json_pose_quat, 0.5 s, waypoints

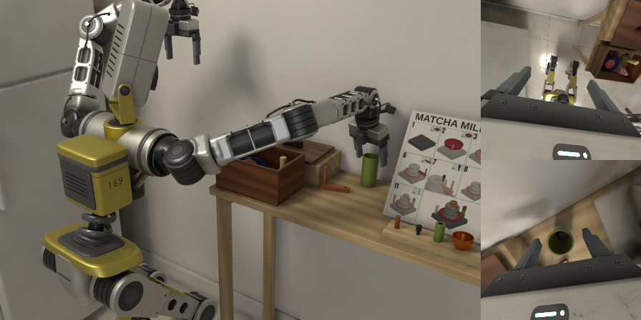R 581 -477 91, 27 -6 -96, -21 -98 0, 80. L 367 91 358, 0 0 -100, 0 -100 0, 110. Base. Camera -777 -1082 733, 70 58 -41, 63 -77 -1
{"right": {"position": [0.581, -0.477, 0.091], "rotation": [0.016, 0.985, -0.102, 0.136], "gripper": 0.080}, "left": {"position": [0.367, 0.091, 0.358], "rotation": [0.000, 1.000, 0.000, 0.000], "gripper": 0.110}, "base": [0.000, 0.000, 0.000]}

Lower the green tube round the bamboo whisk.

{"right": {"position": [0.581, -0.477, 0.099], "gripper": 0.036}, "left": {"position": [0.367, 0.091, 0.357]}}
